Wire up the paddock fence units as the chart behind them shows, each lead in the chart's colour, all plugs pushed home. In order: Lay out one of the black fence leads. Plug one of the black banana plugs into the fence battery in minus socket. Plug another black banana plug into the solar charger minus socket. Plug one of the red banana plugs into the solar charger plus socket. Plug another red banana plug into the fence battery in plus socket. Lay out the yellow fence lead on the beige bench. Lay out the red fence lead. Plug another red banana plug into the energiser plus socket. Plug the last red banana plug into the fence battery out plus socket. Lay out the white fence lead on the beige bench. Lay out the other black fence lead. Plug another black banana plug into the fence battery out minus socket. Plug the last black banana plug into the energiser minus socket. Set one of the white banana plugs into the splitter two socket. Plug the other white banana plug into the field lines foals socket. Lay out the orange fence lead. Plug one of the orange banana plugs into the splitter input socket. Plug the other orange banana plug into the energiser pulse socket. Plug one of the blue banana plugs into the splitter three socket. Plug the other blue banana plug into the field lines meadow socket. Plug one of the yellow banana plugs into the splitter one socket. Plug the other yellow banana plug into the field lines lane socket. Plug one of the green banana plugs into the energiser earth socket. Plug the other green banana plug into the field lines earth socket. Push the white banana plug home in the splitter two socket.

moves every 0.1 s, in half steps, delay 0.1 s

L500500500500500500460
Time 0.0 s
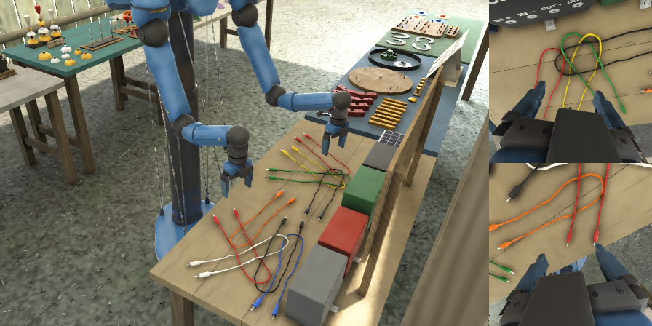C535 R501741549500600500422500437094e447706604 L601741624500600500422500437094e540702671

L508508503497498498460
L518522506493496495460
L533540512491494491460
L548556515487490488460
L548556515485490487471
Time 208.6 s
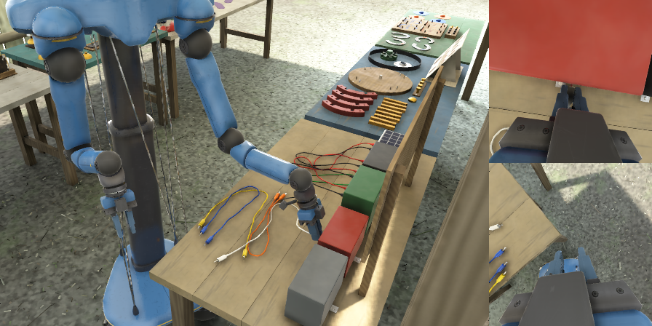C535 R416737486521591465414500449030e358713564 L574758509534592481451501413013e496703574

L506500495497500498500
L496500502500500500500
L493500503
L493500503
L493500503499500502500
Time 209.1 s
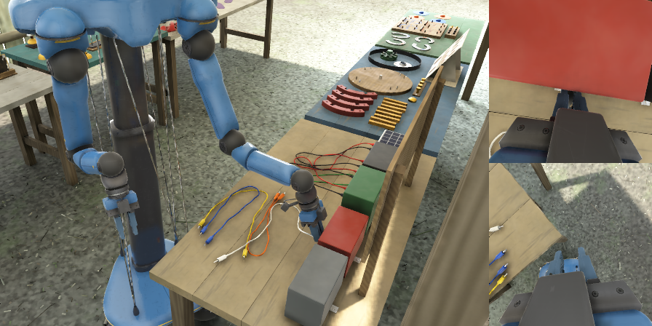C535 R418738485520591465414500449030e359713564 L574758508535592481451501413012e495704575

hold
hold
L501500498
L509500494500500500500
L514500490500500497500
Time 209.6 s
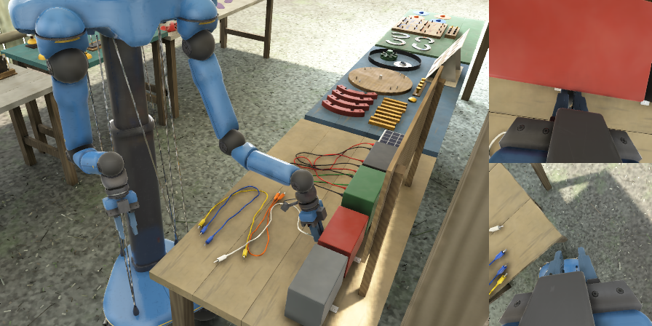C535 R417738486520591465414500449030e359713564 L574758508535592481451500413012e495704575

L518500488498500496500
L518500488
hold
L506500495498500499500
L498500499500500500500
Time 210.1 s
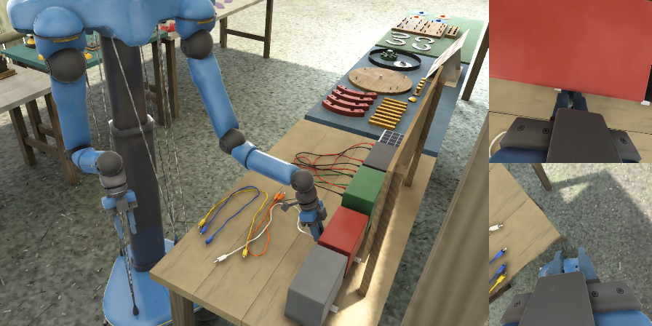C535 R416737486521591465414500449030e358713564 L574758508534592481451501413012e496703574

L497500500
L497500500
hold
hold
L498500499499500502518
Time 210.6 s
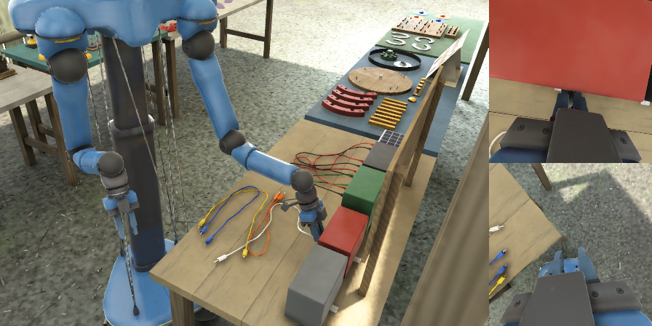C535 R417738486520591465414500449030e359713564 L574758508535592481451501413012e495704574

hold
hold
L497500500
hold
hold
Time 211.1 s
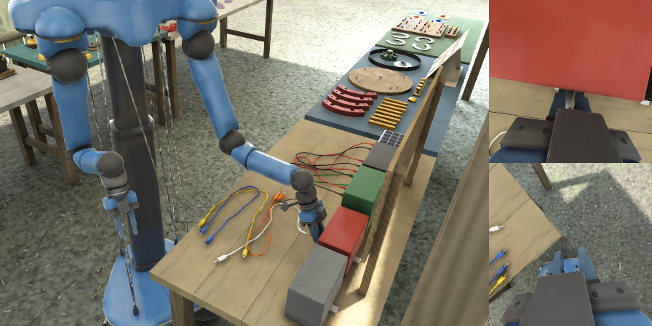C535 R417738486520591465414500449030e359713564 L573758509534592481451500413030e495704575

R499500504 L500496500
R499506522 L496480502500508500500
R497512545 L488464503500518500500
R495518575 L467458511501536498500
R494524594 L446462520501552498500
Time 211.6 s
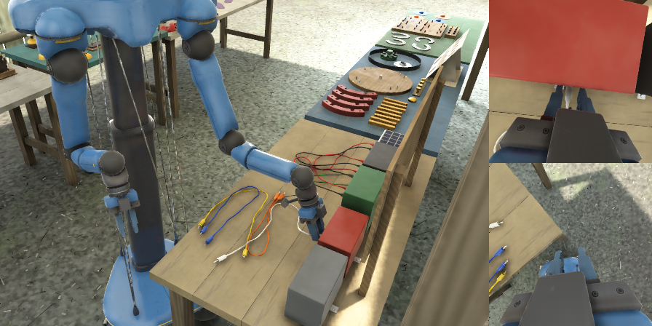C535 R417739490520591465414500449030e355712567 L572754509533592478445500416030e494705576

R492522583 L433476525500560500500
R495516558 L424490527500562500500
R499508529 L423502526500564500500
L424506524500566500500
L424508527500566500500
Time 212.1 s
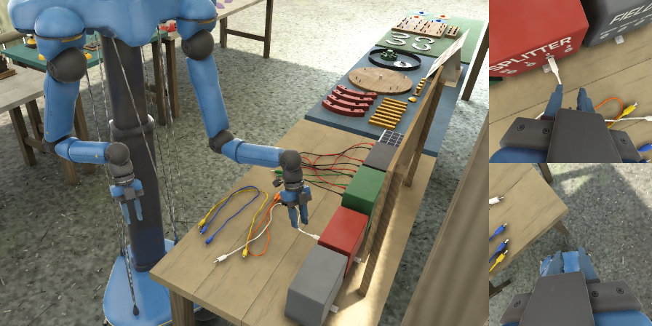C535 R416744509520591465414500449030e337706570 L554749515518592464409501458030e484711587

L423510529500564503500
L420510529500564503500
L419510531500564500500
L421512532500564500500
L423514531500564500500
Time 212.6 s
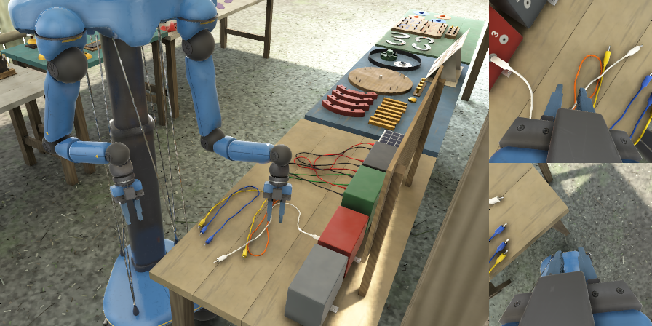C535 R416744508520591465414500449030e337706570 L533751523494592461402501518030e475714595

R500500500 L434512527499556502500
L446510523500546503500
L468506514502526501500
L489502505500508500500
L500500500
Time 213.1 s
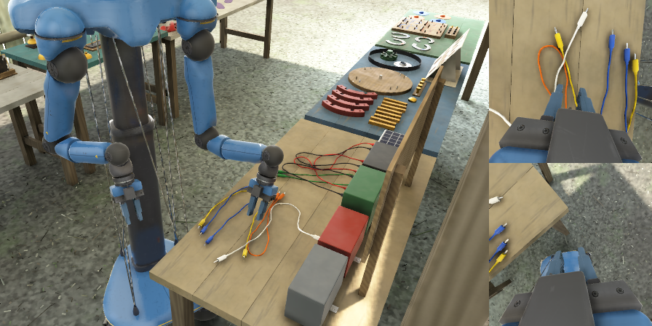C535 R416744508520591465414500449030e337706570 L516754530477592468420500559030e470715599

hold
hold
hold
B501498495
B504495482
B507490464
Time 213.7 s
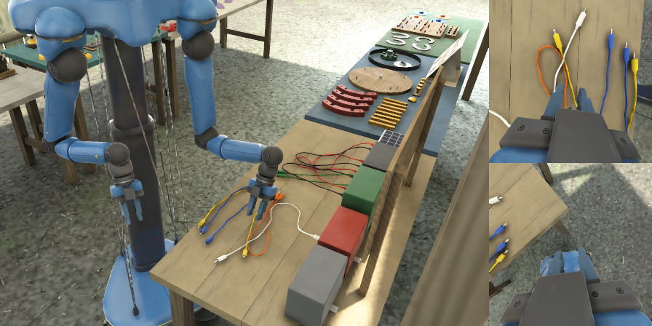C535 R415744508520591465413500450030e336706570 L516754528476591467420501560030e469715596

B509486449
B510484441
B510484441
B509486448
B507490463
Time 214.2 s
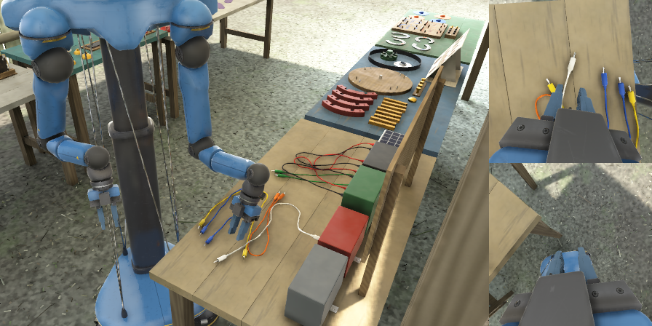C535 R393744499513591462405500468030e328706577 L496754499470592473434500575030e464715575

B503495482
hold
hold
hold
hold
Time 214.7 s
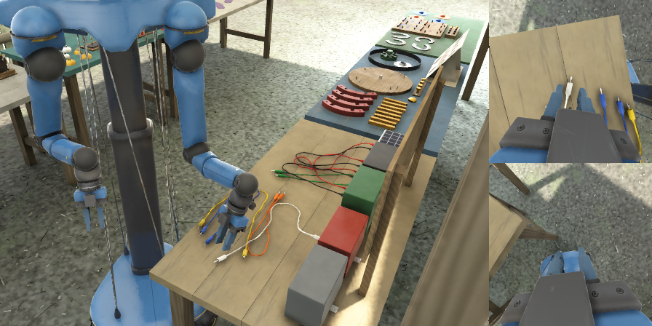C535 R387744499511591461404500473030e327706578 L490754493469592475437500578030e462715572

hold
hold
hold
hold
hold
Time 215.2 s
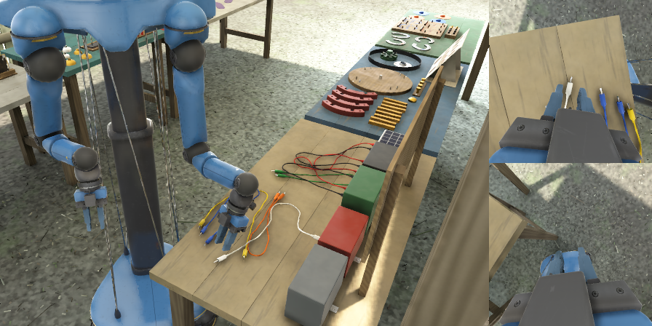C535 R387744498511591461404500473030e327706578 L490754493469592475437501578030e462715572

L500520500500502500500
L500540500500504500500
L499550502500504500500
L499552502500504500500
L500546500
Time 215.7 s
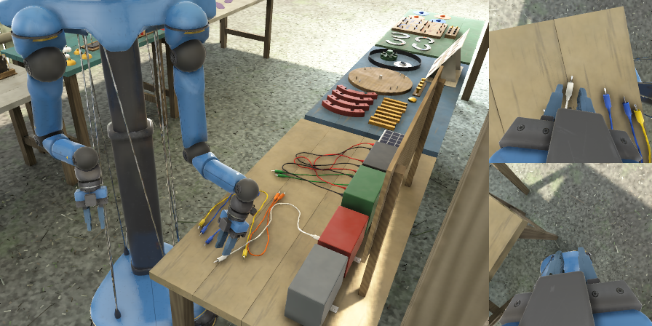C535 R387744499511591461404500473030e327706578 L490763493468591475440500580030e462715573

L500536500500500500470
L500518500
L500504500
L500502500500500500500
hold
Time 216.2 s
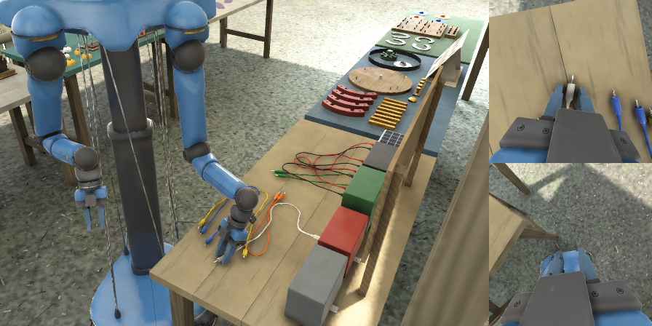C535 R387744499511591461404500473030e327706578 L490769493468591476440500580029e462715573

hold
hold
hold
L501482498500496500500
L502458497500490500500
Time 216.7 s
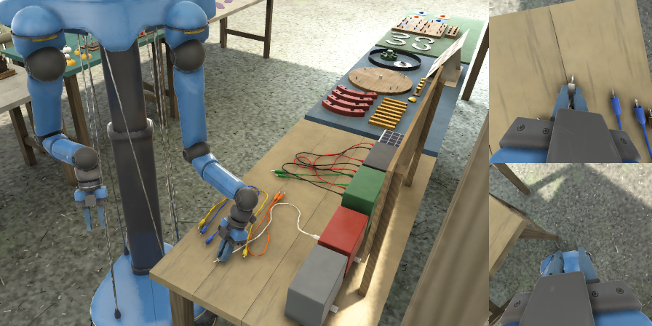C535 R387744499511591461404500473030e327706578 L490769494468591476440500580013e462715573

L508434489500476500500
L517426480500462500500
L529440467500448500500
L540462455500438500500
L546482449500434500500
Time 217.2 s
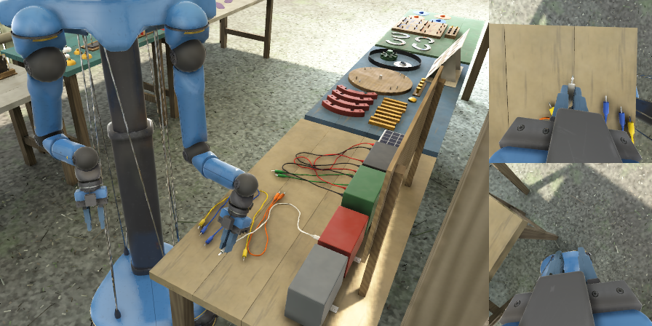C535 R387744499511591461404500473030e327706578 L494754489476592468420500560013e462715572

L547494448500434500500
L547498448500434500500
L548496451498434499500
L548496451498434499500
L547498452500434500500
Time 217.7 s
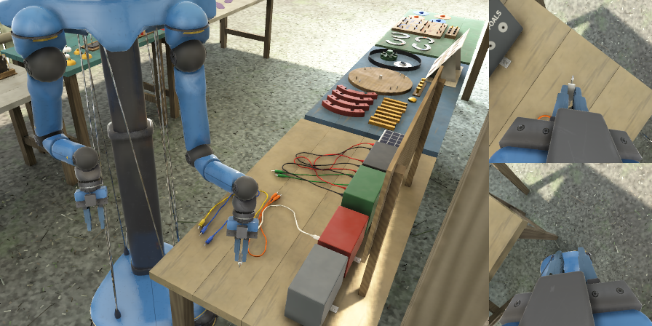C535 R387744499511591461404500473030e327706578 L507751475499592460400500502013e466714565

L548498453500434500500
L548498453500434500500
L547498455500434500500
L547500455500434500500
L549510456500438500500
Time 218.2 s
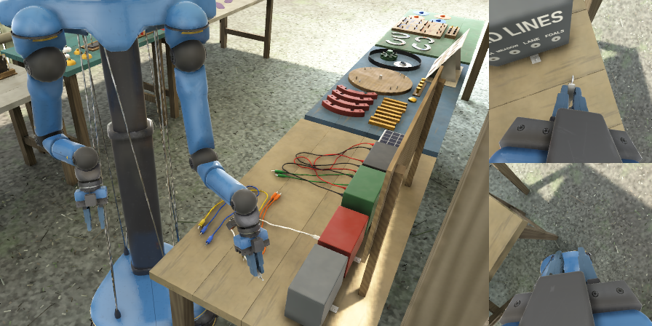C535 R387744499511591461404500473030e327706578 L521751461525592469422500438012e472708548

L554522460500446500500
L545528468500462500500
L533528482500478500500
L517518493499490502500
hold
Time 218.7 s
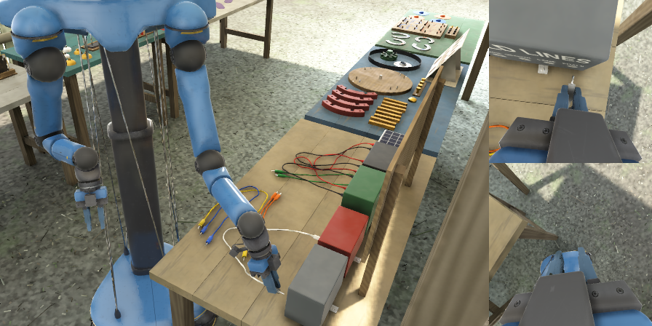C535 R387744498511591461404500473030e327706578 L532757452534592480449501414012e478702536

hold
hold
hold
hold
L504502498
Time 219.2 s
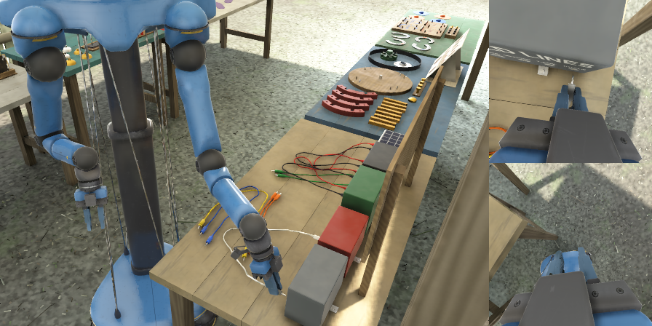C535 R387744499511591461404500473030e327706578 L533758452534592480450500413012e478701536

L508504499502498501500
L510502497
L511500495
L513498492
L517498490
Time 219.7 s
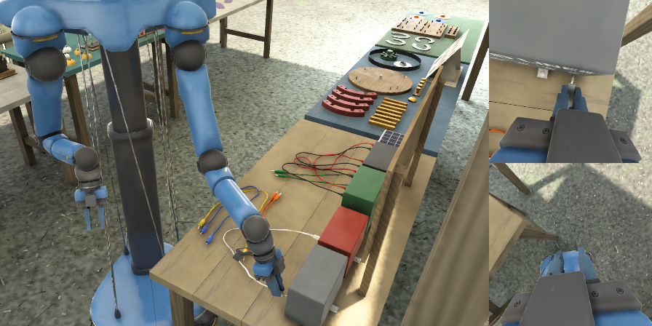C535 R387744499511591461404500473030e327706578 L535758451534592481451500413012e480699533

L521498488500500497500
L525498486
L526498484498502496500
L530498482496502495500
L526498484495500494500
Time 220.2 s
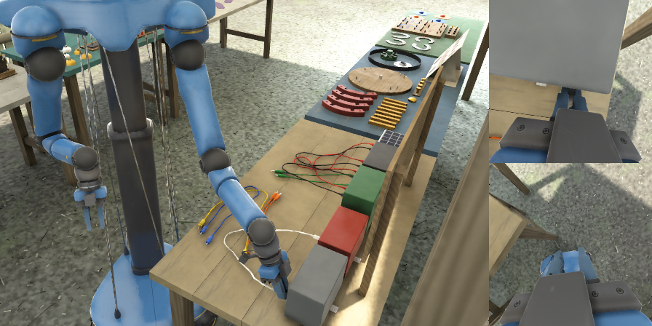C535 R387744499511591461404500473030e327706578 L539758449534592482451501413012e483696530

L523498485
L510498493497500498500
L498498499498500499500
L496498502500500500500
hold
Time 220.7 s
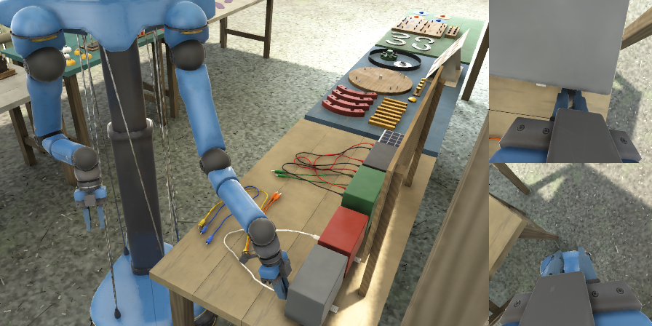C535 R387744499511591461404500473030e327706578 L539758449534592481451501413012e482697531

hold
hold
L500498500500500500518
hold
hold
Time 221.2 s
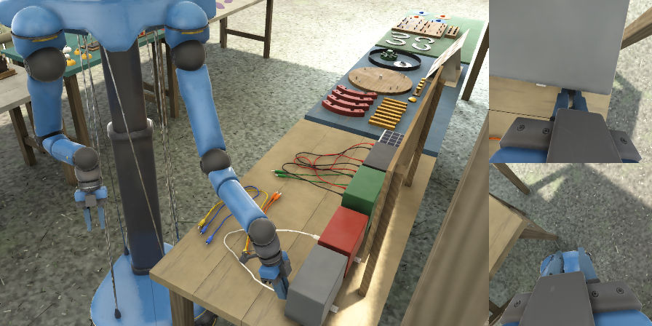C535 R387744499511591461404500473030e327706578 L539758449534592482451501413012e483697531

hold
hold
hold
L499498502
L495482504500492503500
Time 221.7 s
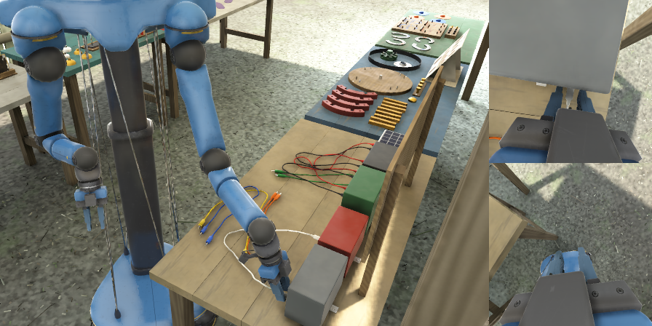C535 R387744499511591461404500473030e327706578 L539758449534592481451501413030e482697531

L492464514500482503500
L490458545502468504500
L489464578503456507500
L492478600501450508500
L496492615501448508500
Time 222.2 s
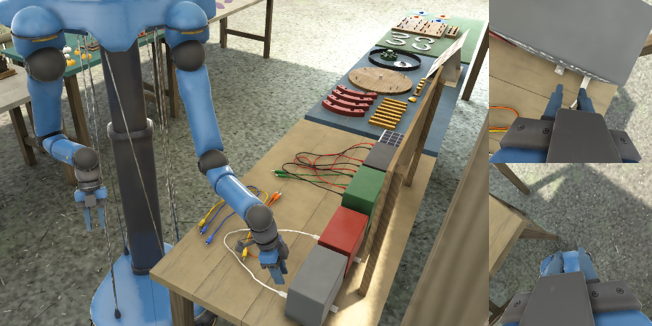C535 R387744499511591461404500473030e327706578 L536749464533594493481500402030e479702538

L498500624501448506500
L496502623501448506500
L494504621500448507500
L494506621500446507500
L495508620499446504500
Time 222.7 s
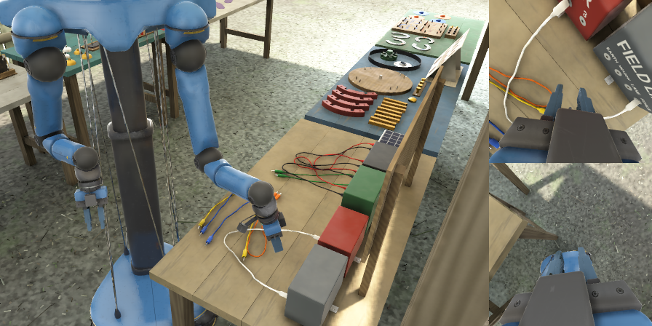C535 R387744499511591461404500473030e327706578 L535750497527596507529499404030e474711556

L495508620499448504500
L494508619498448506500
L494510619497448505500
L494510619497448505500
L493510616497448505500
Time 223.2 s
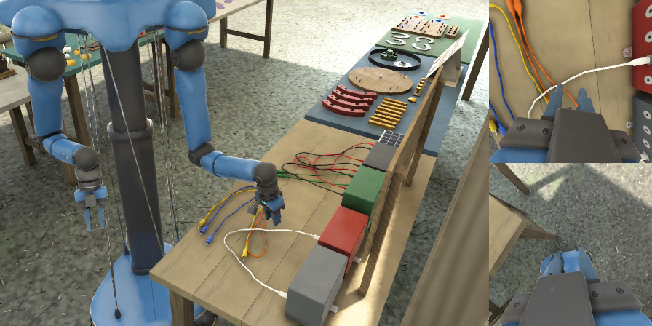C535 R387744499511591461404500473030e327706578 L533752526518597514568499426030e468714569

L493512616497450505500
L494512611498452503500
L495510593497458500500
L496508571497468500500
L499504539499482502500
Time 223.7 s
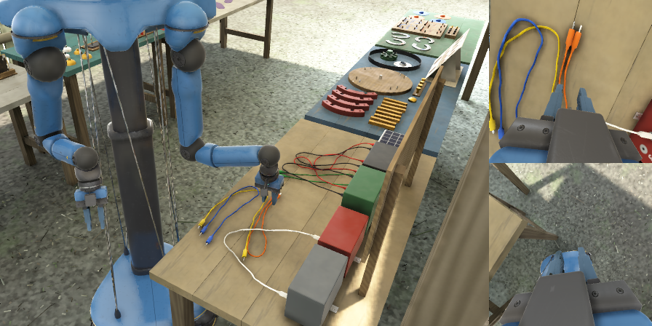C535 R387744499511591461404500473030e327706578 L532755554508598516592499462030e458715579

hold
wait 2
L500500500
hold
hold
L500500503
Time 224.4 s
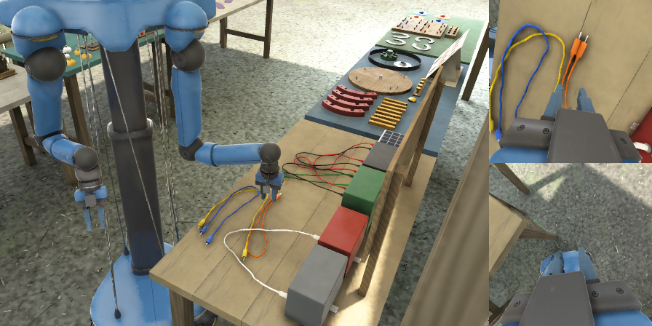C535 R387744499511591461404500473030e327706578 L532755557506599516594499467030e457715579

hold
hold
hold
L496520492500494500470
L493542485500490500500
L492550487502492501500
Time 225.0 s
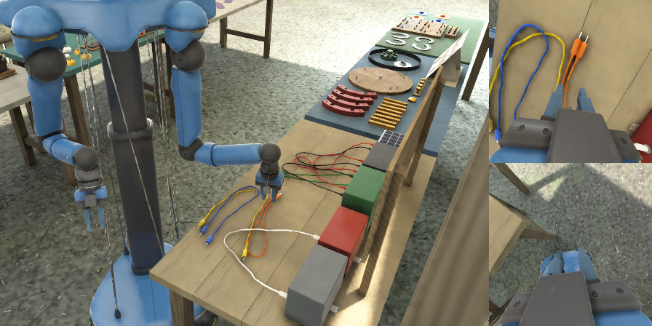C535 R387744499511591461404500473030e327706578 L532757557506599516595499468030e456715579

L496546492502494501500
L498540496
L498532496
L495518487
L491504474
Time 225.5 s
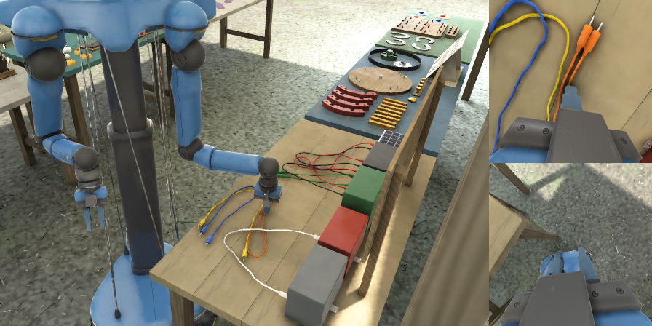C535 R387744499511591461404500473030e327706578 L530769555504598517596500473000e456715580

L490502466
L490502463
L488500462
L488502462
L490502463
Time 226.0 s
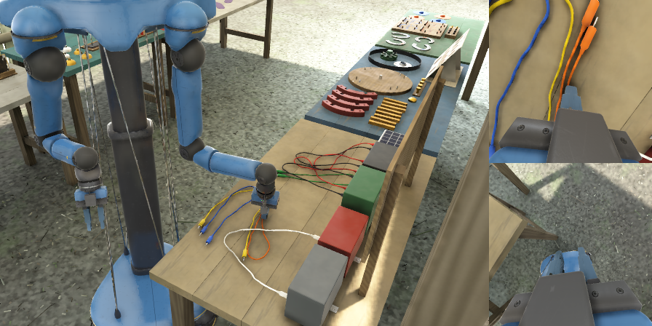C535 R387744499511591461404500473030e327706578 L527769546505598517596500473000e458715579

L490500463
L491502464
L492500467498500499530
L495486479
L499472492
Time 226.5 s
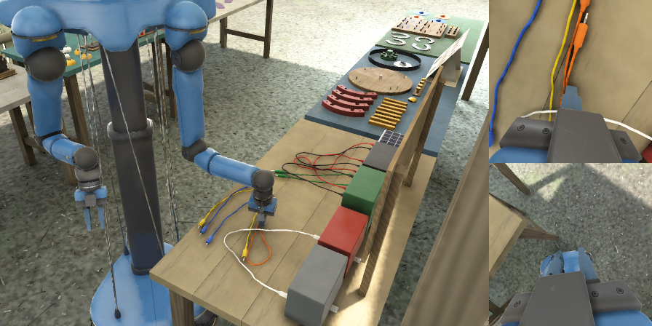C535 R387744499511591461404500473030e327706578 L525769537505598517596500473000e460715577

L500466500
L499468502
L499480502
L500492500
hold
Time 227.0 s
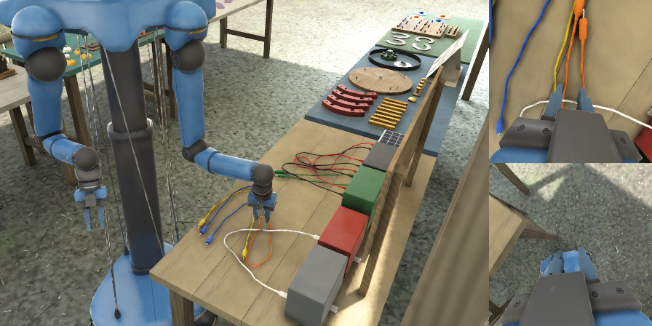C535 R387744499511591461404500473030e327706578 L525762536505598517596499473030e460715577

hold
hold
hold
L501482498500514500500
L500466493500532500500
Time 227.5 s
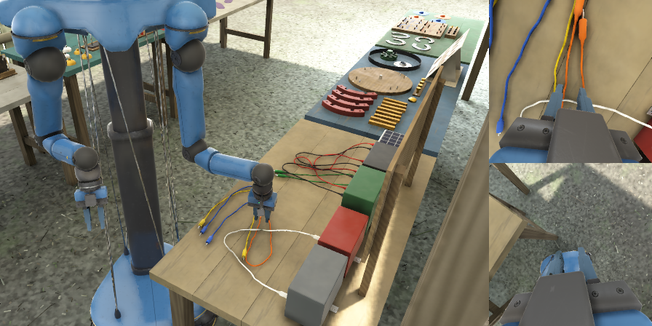C535 R387744499511591461404500473030e327706578 L525761536505598517596500471030e461715577

L499468477500550500500
L500478463502562501500
L499484453502568501500
L499488450500568500500
L499490450498568499500
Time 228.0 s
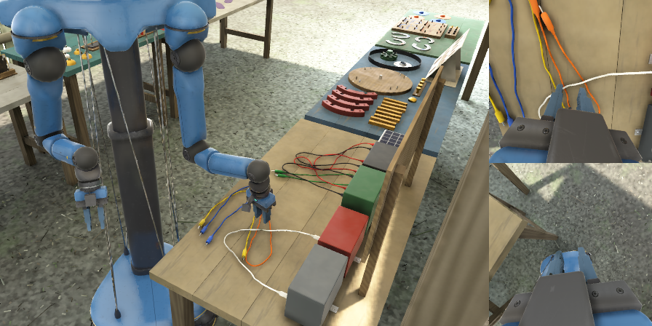C535 R387744499511591461404500473030e327706578 L525754526514598511563500422030e462715575

L499490450500570500500
L499490450500570500500
L498490452500568500500
L496490450500568500500
L496492450500570500500
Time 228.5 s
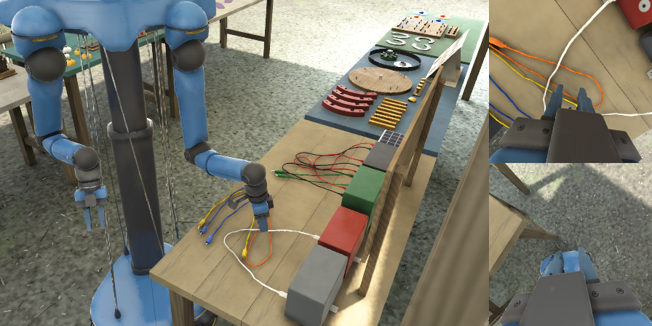C535 R387744499511591461404500473030e327706578 L524752514518598502509500400030e463715572

L496494450500570500500
L496492450500568500500
L496492450500570500500
L496494450500570500500
L494494449500568500500
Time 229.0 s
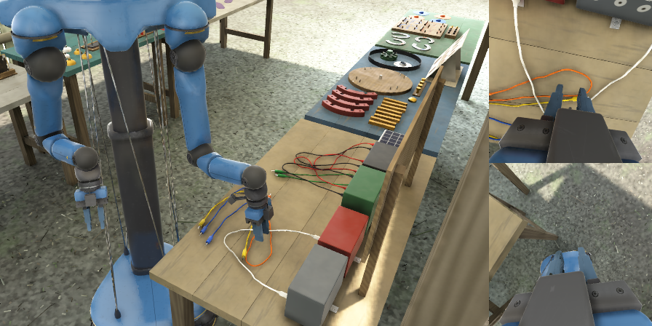C535 R387744499511591461404500473030e327706578 L523750500516598491446501416030e467714567

L493494451500568500500
L495496452500570500500
L495496452500570500500
L492496453500570500500
L492496453500568500500
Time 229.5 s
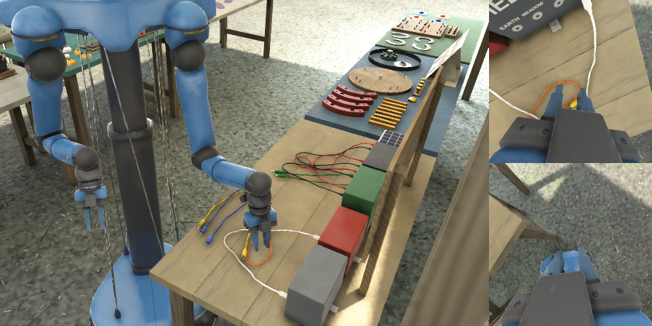C535 R387744499511591461404500473030e327706578 L522749486507598483406501467030e472712560

L494494454500568500500
L494494454500570500500
L494496454500570500500
L494498454500568500500
L494496454500568500500
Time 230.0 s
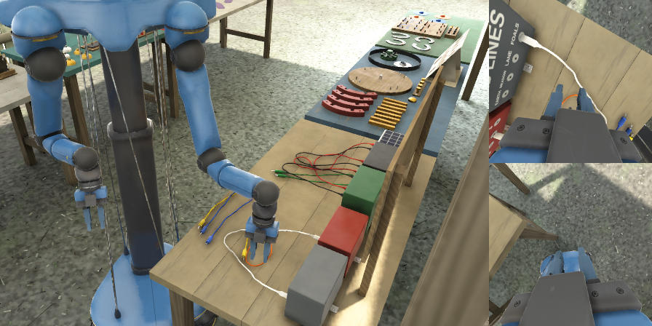C535 R387744499511591461404500473030e327706578 L520748473495598483405501532030e478708549

L494496457500568500500
L495496459500566500500
L496498465500556500500
L498498479498534499500
hold
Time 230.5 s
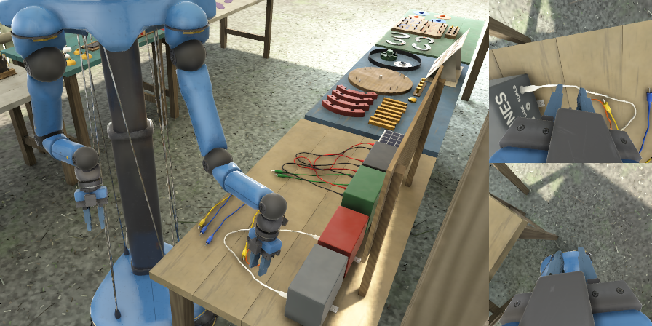C535 R387744499511591461404500473030e327706578 L518747462486598489438500578030e484700537

L500498500
hold
B499500500
B491502500
B477506500
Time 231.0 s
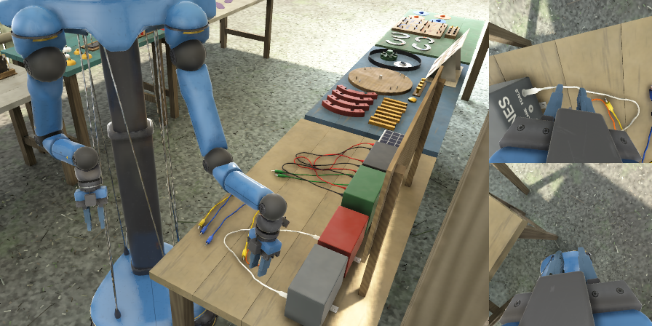C535 R387744499511591461404500473030e327706578 L518747462487598489440501580030e484700536

L499496504500500500500 B462510500
L500492514 B453512499
B450513499
B456512500
B468508500
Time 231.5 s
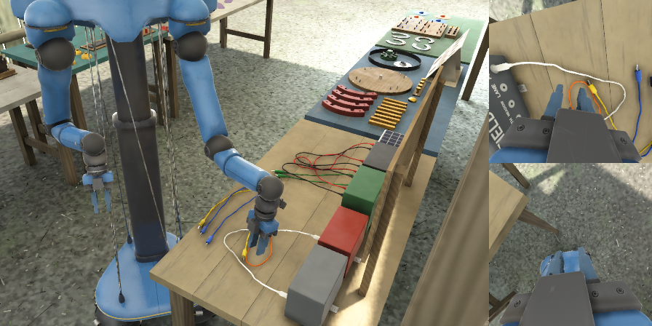C535 R387743523511591461404500473030e327706599 L517747487487598489440501580030e484700557

B486504500
hold
L500508483
hold
hold
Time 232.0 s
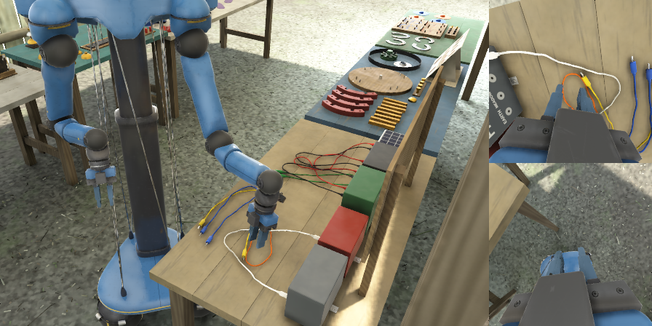C535 R387744527511592461404500473030e326706608 L518748490487599489440500580030e484700565

hold
hold
hold
hold
hold
